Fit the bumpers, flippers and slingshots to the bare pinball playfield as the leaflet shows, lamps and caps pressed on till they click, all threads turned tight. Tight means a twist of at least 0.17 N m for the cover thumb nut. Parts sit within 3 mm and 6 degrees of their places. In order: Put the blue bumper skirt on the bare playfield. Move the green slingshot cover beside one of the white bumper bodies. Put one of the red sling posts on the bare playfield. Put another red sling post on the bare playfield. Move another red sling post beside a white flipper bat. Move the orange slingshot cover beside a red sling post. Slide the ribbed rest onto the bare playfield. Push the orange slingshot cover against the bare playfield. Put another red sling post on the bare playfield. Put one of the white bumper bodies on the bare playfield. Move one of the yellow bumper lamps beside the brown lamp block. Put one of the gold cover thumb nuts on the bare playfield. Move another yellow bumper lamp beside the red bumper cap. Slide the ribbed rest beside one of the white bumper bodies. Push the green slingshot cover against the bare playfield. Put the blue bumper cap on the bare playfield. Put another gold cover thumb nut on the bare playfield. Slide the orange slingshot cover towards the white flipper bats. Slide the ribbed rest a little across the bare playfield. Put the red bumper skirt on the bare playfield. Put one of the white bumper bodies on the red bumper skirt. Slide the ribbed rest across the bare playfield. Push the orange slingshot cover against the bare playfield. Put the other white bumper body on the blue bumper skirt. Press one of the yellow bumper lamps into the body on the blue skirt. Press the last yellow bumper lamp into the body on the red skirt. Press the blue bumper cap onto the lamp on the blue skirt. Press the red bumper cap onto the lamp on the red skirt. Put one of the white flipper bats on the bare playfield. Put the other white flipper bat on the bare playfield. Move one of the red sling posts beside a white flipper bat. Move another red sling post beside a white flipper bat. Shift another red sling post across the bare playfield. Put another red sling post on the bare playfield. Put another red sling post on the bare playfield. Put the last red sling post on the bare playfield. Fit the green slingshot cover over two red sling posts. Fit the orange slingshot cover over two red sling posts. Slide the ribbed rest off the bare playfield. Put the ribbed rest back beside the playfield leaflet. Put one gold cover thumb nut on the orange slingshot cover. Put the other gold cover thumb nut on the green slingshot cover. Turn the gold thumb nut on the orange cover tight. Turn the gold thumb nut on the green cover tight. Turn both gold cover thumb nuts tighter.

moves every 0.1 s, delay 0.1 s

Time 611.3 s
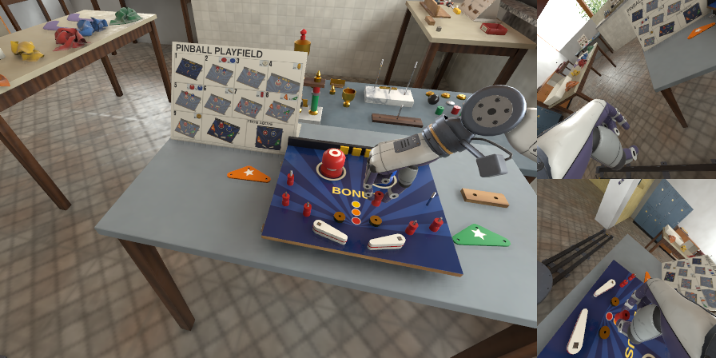C544 R564597341499600500403499524003t516533624i516559625m507545563r490542556l478541551e634561273 L374580288500600500510500401019t515476624i515430625m506456574r490460566l479461559e366576195 E487544

R558500520
R559501521
R557503520
R554507519
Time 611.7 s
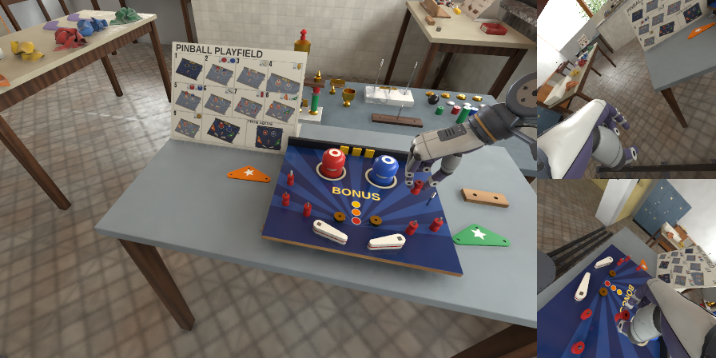C544 R584597348499600500403499524003t516533624i516559625m507545563r490542556l478541551e635555269 L374580288500600500510500401019t515476624i515430625m506456574r490460566l479461559e366576195 E487544

R542512514
R523517508
R507517502
R500510500
